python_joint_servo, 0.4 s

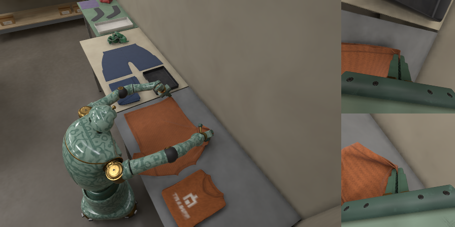R joints 118 18 -146 51 -159 4 -121, 857 -243 888, 87 17 -46, 48 -47 74, 3. L joints 100 24 -85 44 -123 64 90, 813 264 863, 57 -5 -82, 81 -8 58, 2. Torso joints 191. Base. Camera 72 -771 2193, 37 50 -78, 83 -55 4
right.servo_j([2.051, 0.314, -2.555, 0.896, -2.783, 0.073, -2.105])
right.gripper.move(0.003)
left.servo_j([1.752, 0.420, -1.481, 0.761, -2.150, 1.120, 1.573])
left.gripper.move(0.002)
torso.move(0.191)
base.move(0.000, 0.000, 0.000)

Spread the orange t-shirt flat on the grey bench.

right.servo_j([2.306, 0.413, -2.583, 1.300, -2.572, 0.301, -2.502])
right.gripper.move(0.002)
left.servo_j([1.794, 0.513, -1.502, 0.943, -2.189, 1.182, 1.650])
left.gripper.move(0.001)
